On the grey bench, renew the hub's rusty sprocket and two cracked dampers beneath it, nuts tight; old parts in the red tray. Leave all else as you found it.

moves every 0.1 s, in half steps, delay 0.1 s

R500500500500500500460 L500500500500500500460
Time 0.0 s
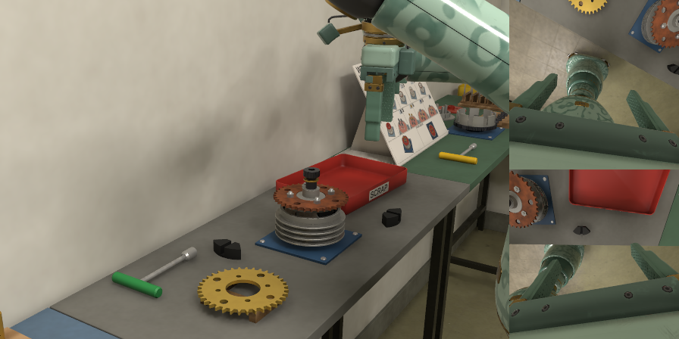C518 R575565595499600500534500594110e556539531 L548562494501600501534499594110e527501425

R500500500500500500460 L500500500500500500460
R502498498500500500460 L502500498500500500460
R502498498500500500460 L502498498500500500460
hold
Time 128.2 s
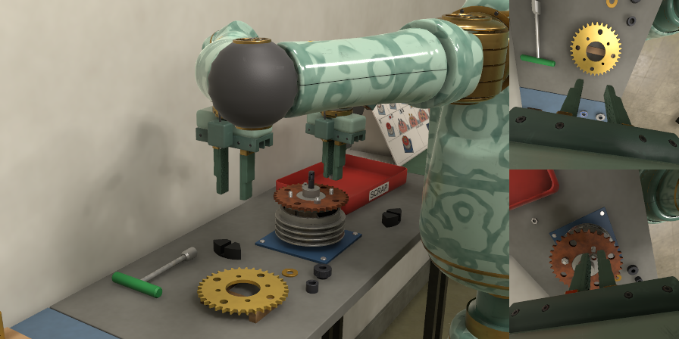C518 R538602558498600500568501427012e584561613 L492587491500600501582501443034e499529418

R529502507500608498500e511474522
R533514508500610500500e519488521
R537522506500612500500e521492522
R537526506500612500500e521492520
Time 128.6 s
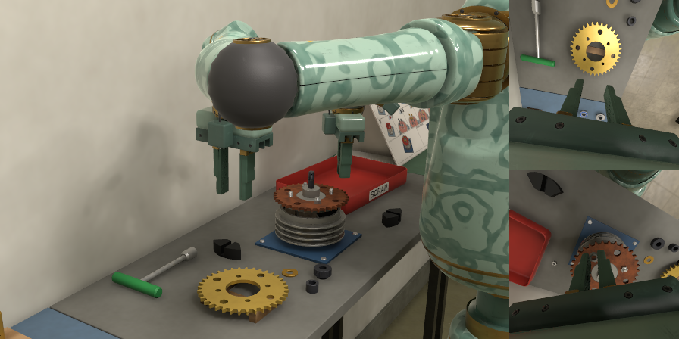C518 R544603559499600500497500400012e586554618 L492587491500600501582501443034e499529418

R535528508500612500500e521496518
R534528506500610500500
R534530506498610500500
R532530505498612500500
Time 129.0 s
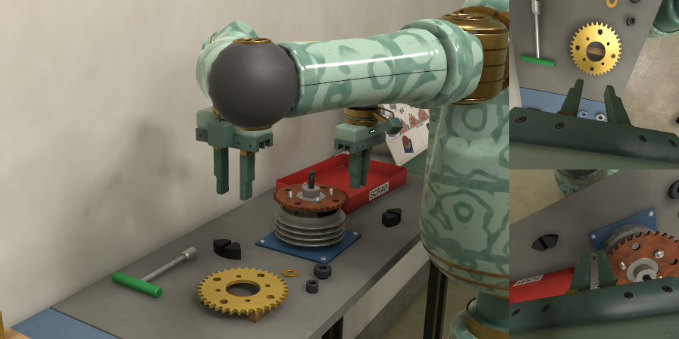C518 R550608561499600501432500427012e590553622 L492587491500600501582501443034e499529418

R532532505500612500500e521510510
R531532507500612500500e521514508
R530534505500612500500e523514508
R528534505500610500500e521514506
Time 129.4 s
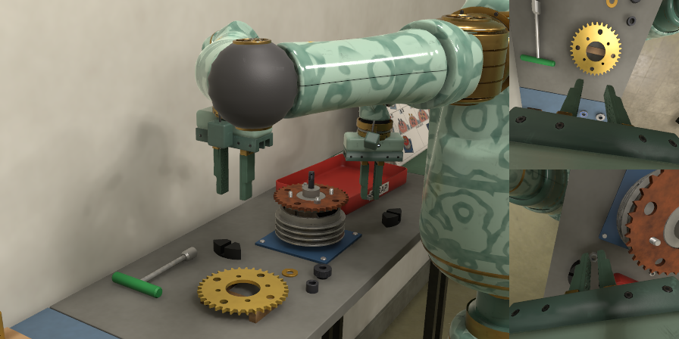C518 R558616562499600500400499510012e595555624 L492587491500600501582501443034e499529418

R524532504500610500500e520516503
R520530503500612500500e518518503
R516528503498612500500
R510528502498600500500
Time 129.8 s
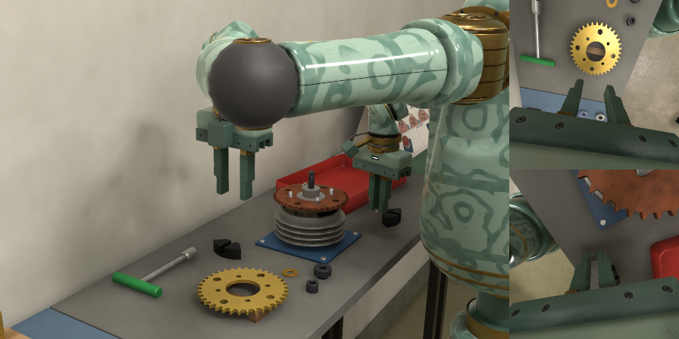C518 R562623563499600501431499573012e599558625 L492587491500600501582501443034e499529418

R506536501500560500500
R502544500500522500500
R500544498500504500500
R500534500
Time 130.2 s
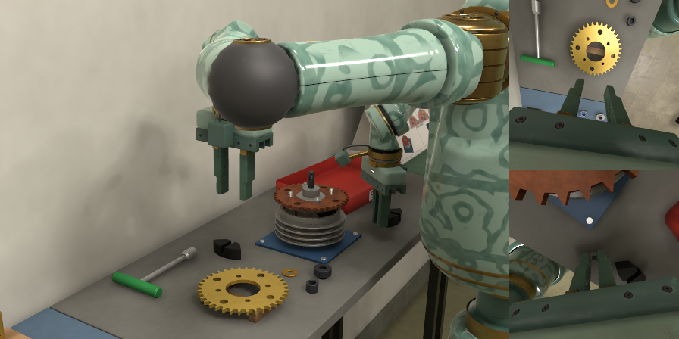C518 R563632563500600500473500596012e601563624 L492587491500600501582501443034e499529418

R500522500
R500514500
R500506500
hold
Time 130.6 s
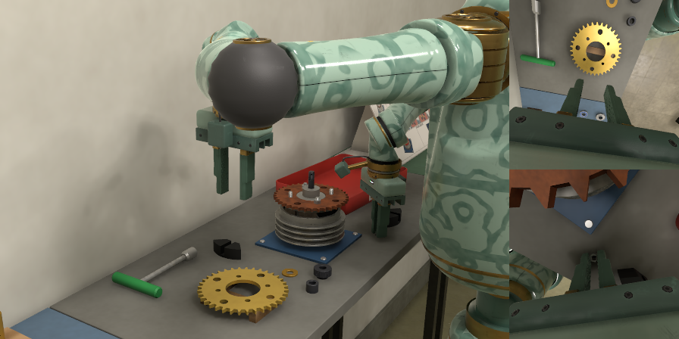C518 R563636563499600500473499596012e602566623 L492587491500600501582501443034e499529418

hold
R500500500500500500511
hold
hold
hold
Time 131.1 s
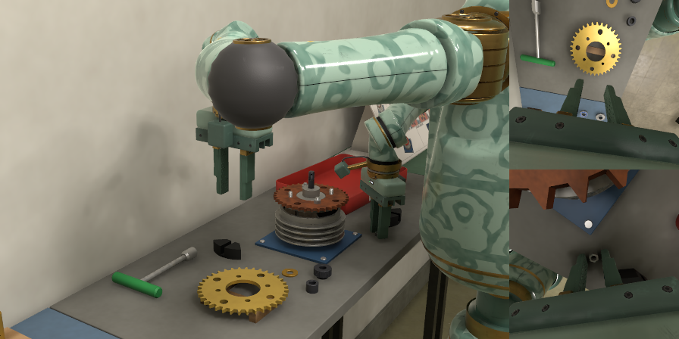C518 R563636563499600500473499596023e602566623 L492587491500600501582501443034e499529418

R502492500
R502468500
R494440497500506500500
R472414485500526500500
R448402473500548500500
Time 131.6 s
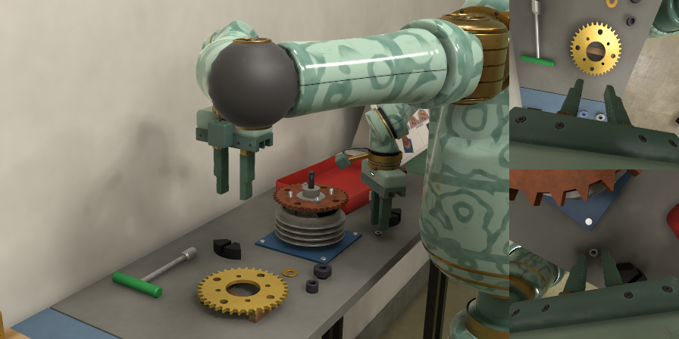C518 R563630563499600500474500597023e601563624 L492587491500600501582501443034e499529418

R429398464500558500500
R418400458500560500500
R412404455500560500500
R411412453498560500500
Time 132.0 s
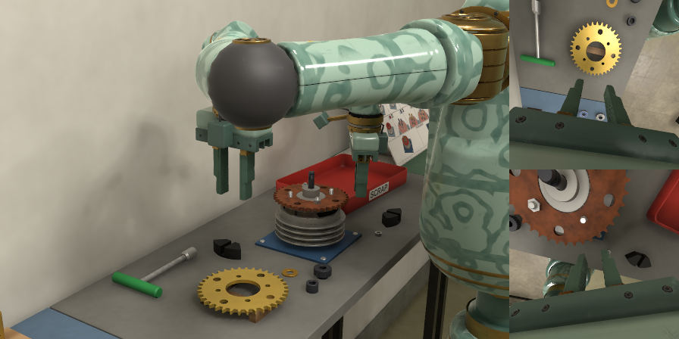C518 R549609556499600501513499599023e584547620 L492587491500600501582501443034e499529418

R410430455498560500500e437444443
R423460461498554500500
R455502476500534500500
R487534494
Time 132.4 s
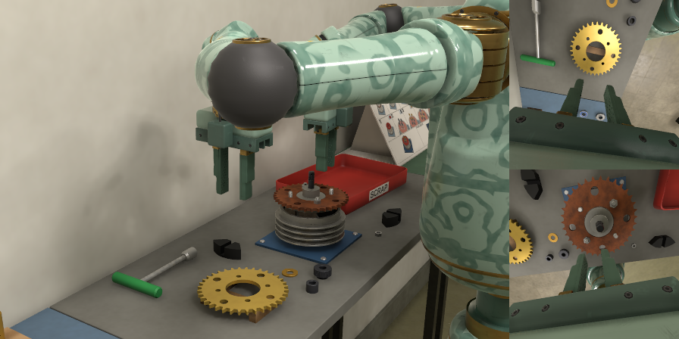C518 R531594547500600500553500585023e570534608 L492587491500600501582501443034e499529418

R500544502
R502536502
R502526500
R502516500
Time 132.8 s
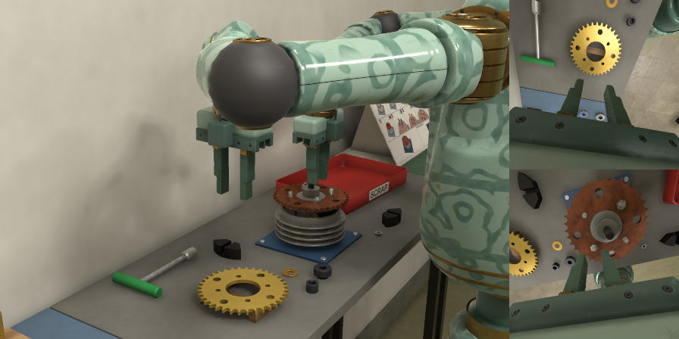C518 R529601546500600500558500582023e569539606 L492587491500600501582501443034e499529418

hold
R500502500
hold
hold
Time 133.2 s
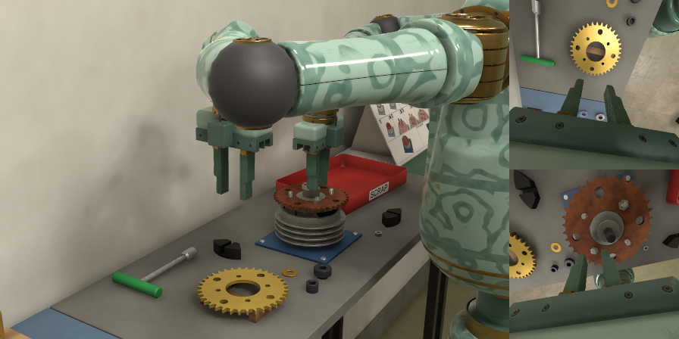C518 R529604546500600500557500582023e569540606 L492587491500600501582501443034e499529418

R502506498500496502500
R504516499500492502500
R504528501
R502536500500498500500
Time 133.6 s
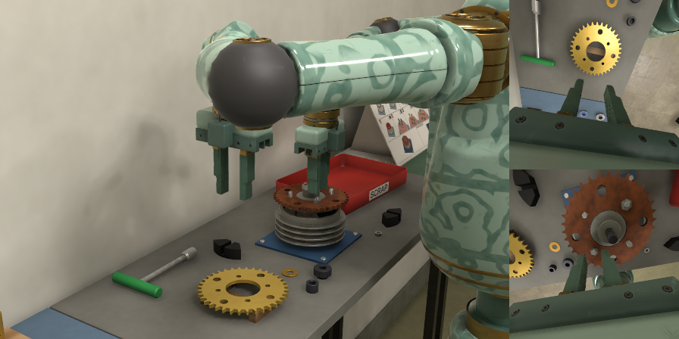C518 R529606546499600500555500584023e570542606 L492587491500600501582501443034e499529418

R502530500
R500516500
hold
R500500500500500500486
